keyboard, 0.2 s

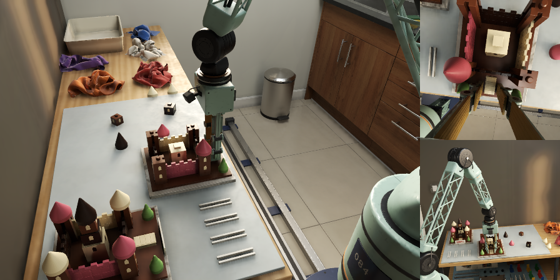R 10 617 785, 0 100 0, -28 0 96, 40. Base. Camera 1454, 0 60 80, 100 0 0

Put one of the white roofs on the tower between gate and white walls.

> r20
